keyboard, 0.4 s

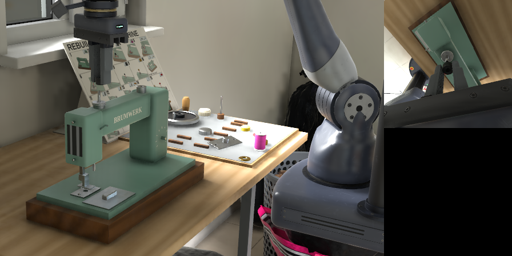R -171 273 1210, 0 100 0, -74 0 67, 19. Base. Camera 558, 1 29 96, 100 -4 0

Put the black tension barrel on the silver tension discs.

> a1 f2 s5 x19
